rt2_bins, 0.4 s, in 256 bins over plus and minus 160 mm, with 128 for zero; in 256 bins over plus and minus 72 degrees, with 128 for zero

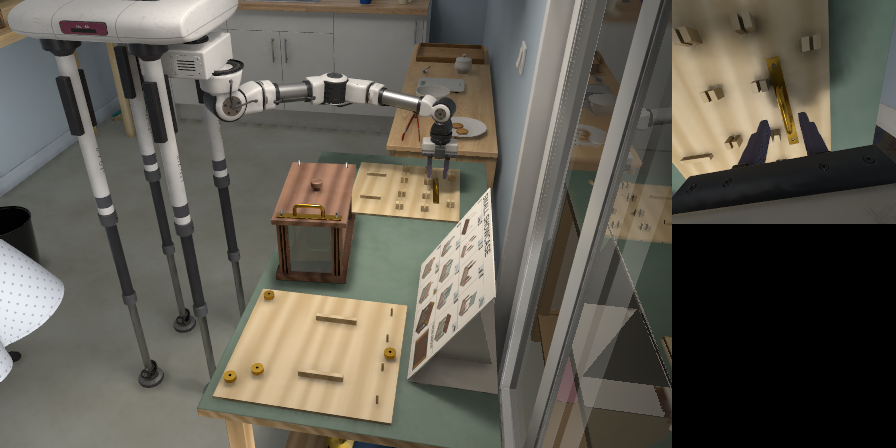R 880 173 73, -1 0 -100, 100 7 -1, 40. Base. Camera 916 -1517 965, -18 82 -55, 98 21 -1

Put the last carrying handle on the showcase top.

0 129 127 125 128 128 128 162 128 128 128
